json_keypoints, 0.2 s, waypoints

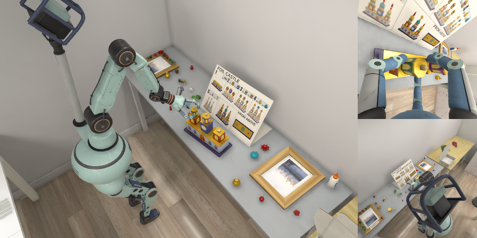R 474 -137 182, 64 -48 -61, -26 -87 42, 50, tips 0 -33 146, 28 16 146, -29 18 147. Base. Camera -157 -1135 1474, 30 58 -75, 82 -56 -10
{"arm": {"points": [397.5, -79.8, 254.6, 482.7, -106.6, 167.2, 464.8, -167.5, 196.3], "thumb": [0.0, -33.0, 146.3], "index": [27.5, 16.2, 146.1], "middle": [-28.8, 17.6, 146.5]}, "base": [0.0, 0.0, 0.000]}

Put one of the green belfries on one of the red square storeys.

{"arm": {"points": [394.5, -76.8, 262.6, 483.4, -90.8, 169.0, 458.0, -177.3, 210.4], "thumb": [0.0, -48.0, 146.3], "index": [40.5, 23.2, 146.1], "middle": [-40.8, 23.6, 146.5]}, "base": [0.0, 0.1, 0.000]}
